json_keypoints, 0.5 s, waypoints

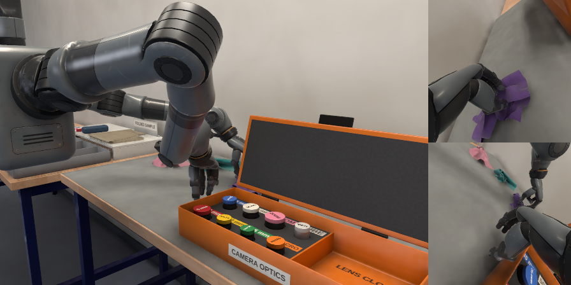R 425 -208 56, -1 0 -100, 87 49 -1, 49, tips 17 14 124, 27 79 125, 6 79 125, -13 40 67. L 675 -148 42, 1 -1 -100, -48 87 -2, 22, tips 17 -28 124, 25 -66 125, 6 -66 124, -13 -40 66. Camera -159 -885 397, 67 71 -21, 73 -68 0
{"right": {"points": [425.7, -207.7, 175.6, 395.2, -224.8, 55.7, 454.9, -190.8, 55.4], "thumb": [16.7, 14.0, 123.7], "index": [26.5, 79.4, 124.8], "middle": [5.6, 78.9, 124.8], "ring": [-13.1, 40.3, 66.7]}, "left": {"points": [674.3, -146.5, 161.8, 665.3, -129.9, 41.5, 685.6, -166.5, 42.2], "thumb": [17.2, -27.6, 124.0], "index": [25.3, -66.2, 124.8], "middle": [5.6, -65.8, 124.4], "ring": [-13.1, -40.3, 66.4]}}

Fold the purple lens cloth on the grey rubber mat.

{"right": {"points": [426.0, -207.7, 164.8, 395.7, -224.8, 44.9, 455.3, -190.9, 44.7], "thumb": [16.4, 13.4, 123.5], "index": [26.7, 80.0, 124.7], "ring": [-13.1, 40.3, 66.8]}, "left": {"points": [674.2, -146.8, 161.5, 665.0, -130.1, 41.1, 685.4, -167.0, 41.9], "thumb": [17.2, -27.3, 124.1], "index": [25.0, -66.4, 124.8], "middle": [5.6, -66.0, 124.5], "ring": [-13.1, -40.3, 66.5]}}
